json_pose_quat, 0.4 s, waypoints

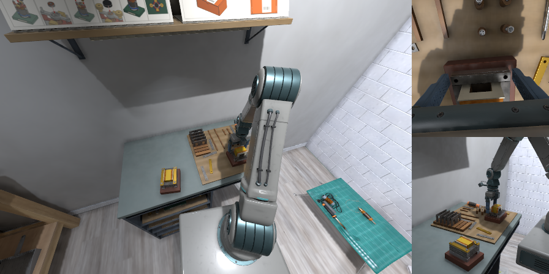R 497 -148 72, 0 1 -100, 13 -99 -1, 100. Base. Camera 2 137 749, 67 -11 -73, -17 -99 0
{"arm": {"position": [0.497, -0.148, 0.072], "rotation": [0.003, -0.998, -0.064, -0.001], "gripper": 0.100}, "base": [0.000, 0.000, 0.000]}

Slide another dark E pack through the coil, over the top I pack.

{"arm": {"position": [0.498, -0.144, 0.085], "gripper": 0.110}}
